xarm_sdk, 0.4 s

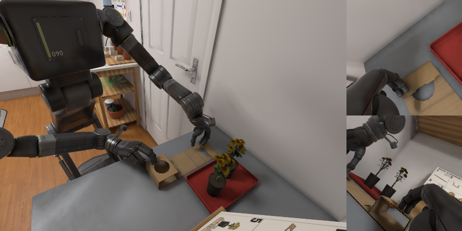R 462 38 818, 75 22 -62, 59 18 78, 36, tips 15 21 124, 24 72 125, 7 72 125, -10 41 66, -21 39 60. L 536 271 809, -2 -26 -96, -26 -93 26, 42, tips 15 -18 124, 23 -75 125, 6 -75 125, -10 -41 66, -22 -39 60. Base. Camera 775 -229 1339, -51 64 -58, 75 66 6
right.set_servo_cartesian([462.0, 38.0, 818.4, 128.3, 0.1, 106.7])
right.set_gripper_position(315)
right.move_thumb(14.6, 21.4, 124.2)
right.move_index(24.5, 71.9, 125.3)
right.move_middle(7.1, 72.1, 125.2)
right.move_ring(-9.7, 40.5, 65.8)
right.move_little(-21.4, 39.4, 59.9)
left.set_servo_cartesian([535.7, 270.8, 808.7, 165.0, -2.9, -14.8])
left.set_gripper_position(374)
left.move_thumb(14.8, -17.9, 124.1)
left.move_index(23.3, -75.3, 125.2)
left.move_middle(6.2, -74.9, 124.7)
left.move_ring(-9.9, -40.5, 66.1)
left.move_little(-21.5, -38.7, 59.6)
base.move(0.0, 0.0, 0.0)

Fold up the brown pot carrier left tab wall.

right.set_servo_cartesian([459.9, 36.9, 806.8, 130.1, 0.2, 106.8])
right.set_gripper_position(184)
right.move_thumb(14.7, 21.4, 124.2)
right.move_index(24.3, 71.2, 124.8)
right.move_middle(5.3, 51.5, 118.3)
right.move_little(-21.2, 39.4, 60.0)
left.set_servo_cartesian([537.7, 280.8, 834.0, 164.9, -2.7, -14.8])
left.set_gripper_position(561)
left.move_thumb(14.8, -10.3, 124.1)
left.move_index(24.3, -84.3, 125.3)
left.move_middle(6.3, -91.1, 125.1)
left.move_ring(-9.9, -40.6, 66.4)
left.move_little(-21.2, -39.4, 60.0)
base.move(-0.1, -0.1, 0.0)
